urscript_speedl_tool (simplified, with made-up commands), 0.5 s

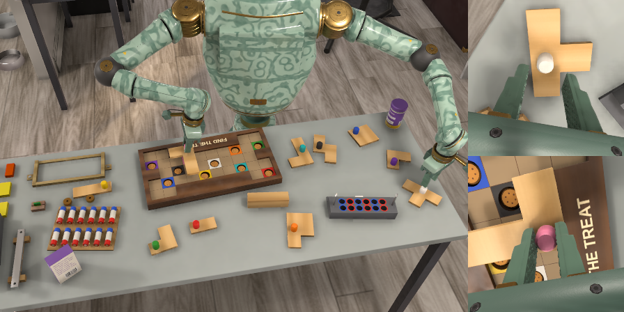R -154 1237 1100, -20 98 -5, -25 -1 97, 21. L 652 1251 968, 0 100 0, -80 0 -60, 37. Base. Camera 2195, 0 76 65, 100 -1 0

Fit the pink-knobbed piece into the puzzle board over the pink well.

right: speedl(in_tool([-0.010, -0.001, 0.053, 0.00, 0.00, 0.00]), a=5)
right: rq_move(211)
left: speedl(in_tool([-0.007, 0.000, 0.090, 0.00, 0.00, -0.02]), a=5)
left: rq_move(169)
set_base([0.000, 0.000, 0.000])
